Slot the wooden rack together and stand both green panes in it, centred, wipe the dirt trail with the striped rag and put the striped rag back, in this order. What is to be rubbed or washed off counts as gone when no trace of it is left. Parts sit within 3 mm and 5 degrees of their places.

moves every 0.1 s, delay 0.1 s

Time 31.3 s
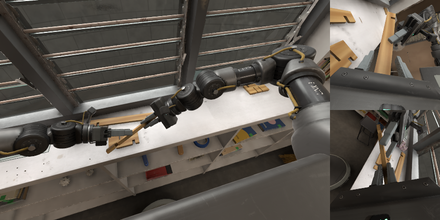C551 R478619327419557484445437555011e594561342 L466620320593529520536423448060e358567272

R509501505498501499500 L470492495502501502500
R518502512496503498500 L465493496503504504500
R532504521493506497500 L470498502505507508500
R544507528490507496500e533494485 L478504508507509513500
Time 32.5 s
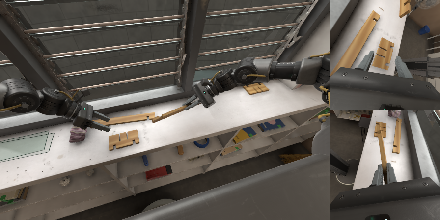C551 R526627358424562483458473587011e621556328 L438629335565576503533475409060e364543282

R553509534488508495500 L485516523512514519500e524493522
R552509534487508495500 L486518521510512516500e519501518
R545509530489508495500 L487524524507508511500e519512518
R536512525491507495500 L488531526504504507500e519520518
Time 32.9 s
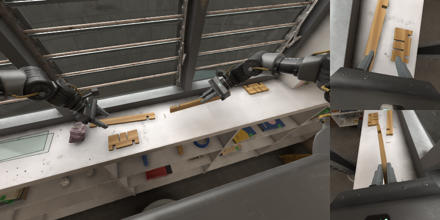C551 R548630372425563481468492595011e620555327 L432636344545589506518497402060e373540291

R523520517494504497500 L491527524502502503500e518521515
R513528510497502498500 L495520518e512516511
R505530504 L498510510
R502524500
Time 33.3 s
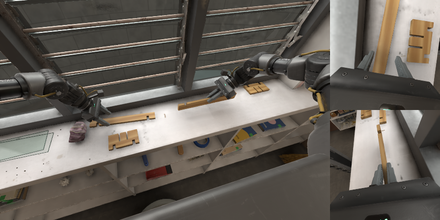C551 R558639378426565480474500596011e615558331 L429646353542591506515500401060e381548296

R500514498
hold
R499500500
hold
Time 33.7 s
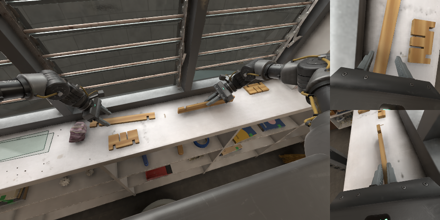C551 R558644378427565480474500596011e613562332 L429646353542591507516500401060e381549298

hold
L500500500
hold
R500501499500500501500
R501504500499500501500
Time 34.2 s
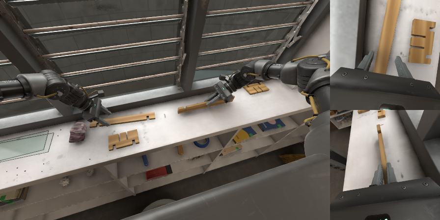C551 R558644378427565480474500596011e613562332 L429646353542591507516500401060e381549297

R502505501499500501500
R501505501
R501506500500500501500
R500506499
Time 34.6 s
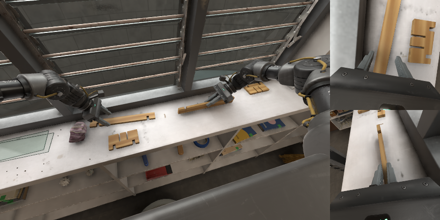C551 R558646378426564480474500596011e612564333 L429646353542591507516500401060e381549297

R500500499500500500500
hold
hold
hold
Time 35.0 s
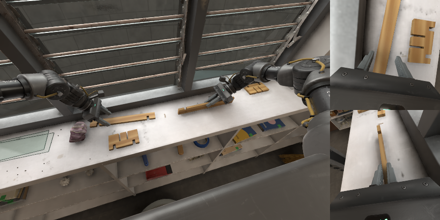C551 R558647378426564480474500596011e612564333 L429646353542591507516500401060e381549298

hold
hold
R500499500500500500529 L499500502
L498502504
L500507504
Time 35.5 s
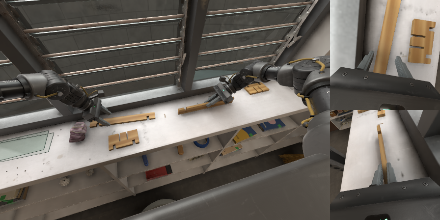C551 R558647378426564480474500596011e612564333 L429646354542591507516500401060e381549297

R500499500 L502511502
R500493500 L502512500
R500485500 L502511500500499500460
R500476499 L501507500500500500460
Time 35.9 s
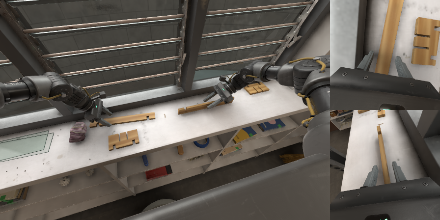C551 R558646378426564479474500596040e612563332 L429650355542591506516500401060e383552298

R500472499 L501502500500500500460
R500474500 L500500500501500500460
R499480499 L500499499501500500460
R491485495502498501500 L500500499500500500500
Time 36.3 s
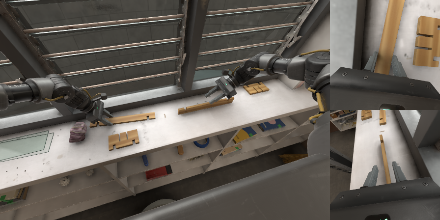C551 R559635379426564480474500596040e615557331 L430652355542591507516500401040e384553299

R482486490505496503500 L500498500
R470482483509492504500 L501492497
R459475478512490505500 L502482492
R452470474514488506500 L505469485499499499500
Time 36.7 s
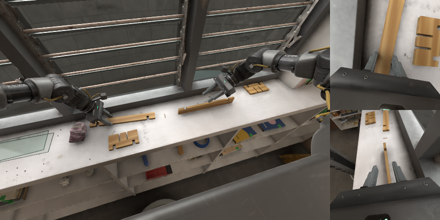C551 R551629374425563480468493595040e619554328 L430651354542591507516500401039e383552298

R450469472515488506500 L506459480498497498500
R449468472515488507500 L512457478494493495500
R450469473514488507503 L517459477490489491500
R450470474514488507500 L521461476487485488500
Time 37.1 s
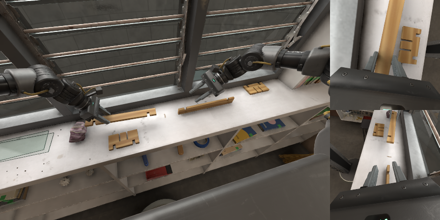C551 R531616364423561480454470584040e621550327 L433636347544590506521496402039e377542294

R450470474515487506500 L523462476485482486500
R448469472515487507500 L524462475485481485500
R449469472515488507500e480487513 L523462475485481485500
R450469472515488507500 L523462475485481485500
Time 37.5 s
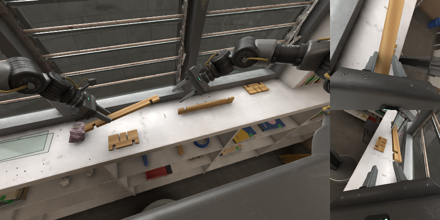C551 R510604353422558478444450566043e616547331 L442620337558581502541472413039e368540285

R451469472514488506500 L523463476485482485500e483504479
R452471473514488506500 L522464478486483486500e483505479
R456474476513489506500 L520467481487485487500e487505482
R466479482510492505500 L515475485490488490500
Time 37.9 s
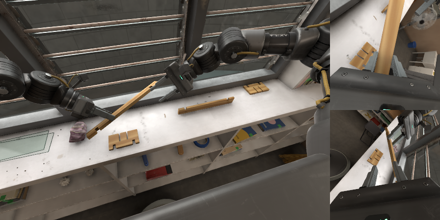C551 R489591342421556477440433543043e604541338 L452604327573568504554447435039e360542277

R477486487506495503500 L511483490494492493500
R489493493503497502500 L506491495497496496500
R497497498
hold
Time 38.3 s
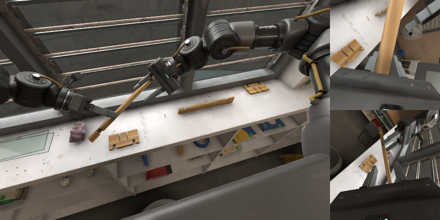C551 R478585336420555476440426530043e597538341 L456597323579561507555435448039e358543273

R501500501500500500500
hold
R496503498
R489508496
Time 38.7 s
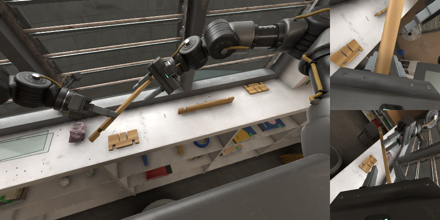C551 R478585336420555476440426530043e596537341 L456596323579561507555434448039e357543272

R482513495500501500500
R477516494
R476517494500501500500
R479515494
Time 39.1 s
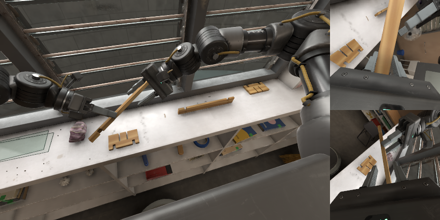C551 R471589334420555476440426530043e589540343 L456597323579561507555434448039e357543272

R486510495500501500460
R495504497500501500460
R500500499500500500460
R501499500500500500470
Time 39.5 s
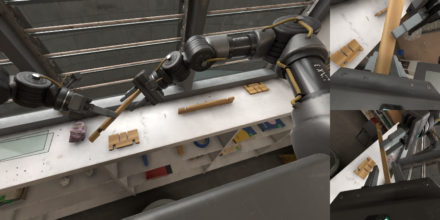C551 R465594332420555477440426531029e584544345 L456597323579561507555434448039e357543272

hold
hold
L500500500500500500521
hold
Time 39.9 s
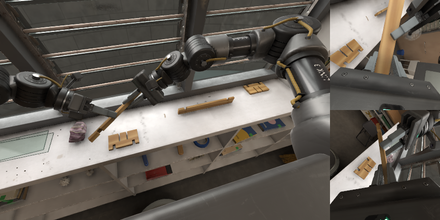C551 R465594332420555477440426531011e583543345 L456597323579561506555434448039e357543272

hold
hold
L495496499
L487490499
